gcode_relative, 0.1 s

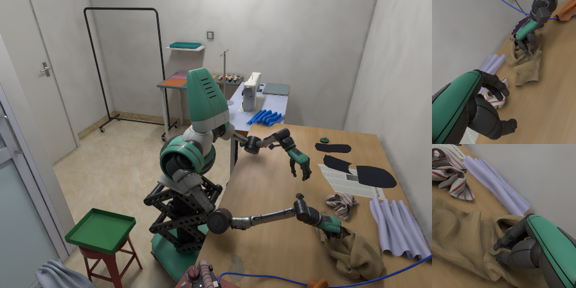R 752 -199 833, 25 10 -96, 91 33 27, 0, tips 13 39 126, 25 51 126, 5 51 127, -10 40 64, -21 39 58. L 595 42 928, 21 -15 -97, -80 54 -26, 42, tips 15 -18 125, 24 -75 125, 6 -75 126, -10 -40 66, -21 -39 60. Base. Camera 561 -1077 1731, -29 81 -51, 94 33 -1

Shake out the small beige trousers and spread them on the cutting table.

T1 G91 G1 X-0.1 Y-0.6 Z3.0
T1 M100 (ring) 0.0 0.0 -1.7
T1 M100 (little) 0.3 0.9 -1.7
T2 G91 G1 X0.0 Y0.0 Z0.0 A0.0 B0.0 C0.0 S42.3
